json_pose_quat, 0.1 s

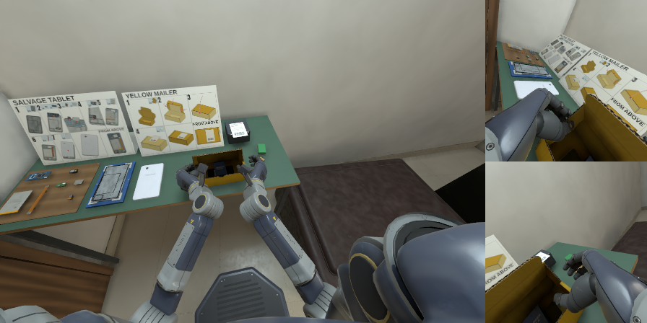R 519 -102 111, 80 38 -47, 47 -88 7, 47, tips 16 17 125, 22 82 126, 5 76 126, -13 74 122, -28 79 110. L 545 103 102, 86 -23 -45, -28 -96 -5, 0, tips 17 -39 124, 22 -53 126, 4 -51 125, -12 -48 120, -26 -48 109. Base. Camera 109 -14 616, 64 -12 -76, -18 -98 0
{"right": {"position": [0.519, -0.102, 0.111], "rotation": [0.094, -0.826, -0.224, -0.508], "gripper": 0.047, "thumb": [0.016, 0.017, 0.125], "index": [0.022, 0.082, 0.126], "middle": [0.005, 0.076, 0.126], "ring": [-0.013, 0.074, 0.122], "little": [-0.028, 0.079, 0.110]}, "left": {"position": [0.545, 0.103, 0.102], "rotation": [0.056, 0.840, -0.133, 0.524], "gripper": 0.000, "thumb": [0.017, -0.039, 0.124], "index": [0.022, -0.053, 0.126], "middle": [0.004, -0.051, 0.125], "ring": [-0.012, -0.048, 0.120], "little": [-0.026, -0.048, 0.109]}, "base": [0.000, 0.000, 0.000]}

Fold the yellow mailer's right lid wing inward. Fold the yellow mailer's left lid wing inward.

{"right": {"position": [0.502, -0.120, 0.120], "rotation": [0.103, -0.830, -0.274, -0.474], "gripper": 0.091, "thumb": [0.015, -0.009, 0.124], "index": [0.021, 0.105, 0.125], "middle": [0.004, 0.102, 0.126], "ring": [-0.013, 0.103, 0.122], "little": [-0.028, 0.099, 0.105]}, "left": {"rotation": [0.056, 0.840, -0.134, 0.523], "thumb": [0.014, -0.058, 0.116], "index": [0.019, -0.035, 0.119], "middle": [0.004, -0.047, 0.122], "ring": [-0.012, -0.047, 0.120], "little": [-0.025, -0.047, 0.108]}}
